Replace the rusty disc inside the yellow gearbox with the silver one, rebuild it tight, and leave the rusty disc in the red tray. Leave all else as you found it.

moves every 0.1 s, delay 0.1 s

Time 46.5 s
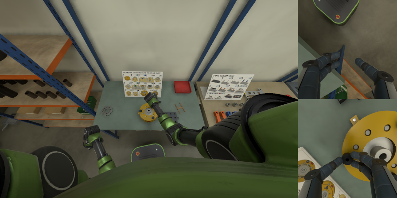C561 R512730365500600498470498405017t500481644i512516646m488514646e544654272 L395726271500600500429500429034t500527646i512475647m488475647e458654215 E489560

R502498498503466501500
R502498498502484501500
hold
hold
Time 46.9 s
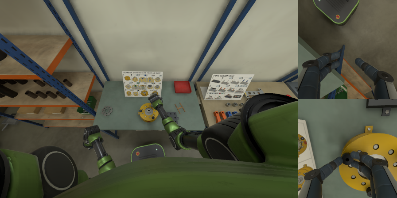C560 R512730365500600500508500400017t500481644i512516646m488514646e547655270 L395726272500600500429500429034t500527646i512475647m488475647e458654216 E489560

hold
hold
R502491498 L508499502500505500500
R504484498 L516499506500510500500
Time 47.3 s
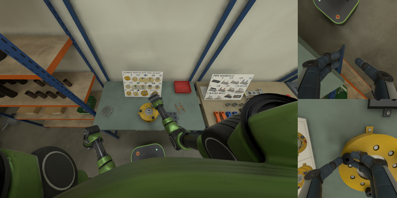C560 R513730365500600500509500400017t500481644i512516646m488514646e547655270 L395726272500600500429500429034t500527646i512475647m488475647e458654216 E489560

R512476499500502500500 L529498513500519500500
R524471500500505500500 L540498518500527500500
R542477503501509500500t500516491i500481490 L550498522501533500500
R558491503499512500500t500509496i500486494m500484492 L555499526501537500500
